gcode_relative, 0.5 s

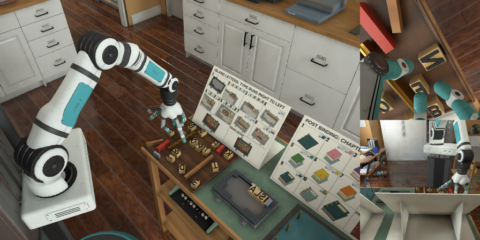R 541 303 66, 1 -2 -100, 90 43 0, 37, tips 0 -27 147, 113 -36 129, 16 22 147, -15 22 147, -112 -37 130. Base. Camera 288 -684 1057, 21 70 -68, 94 -33 -5

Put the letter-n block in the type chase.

G91 G1 X-7.9 Y16.6 Z-6.3 A0.7 B0.4 C-3.6 S37.2
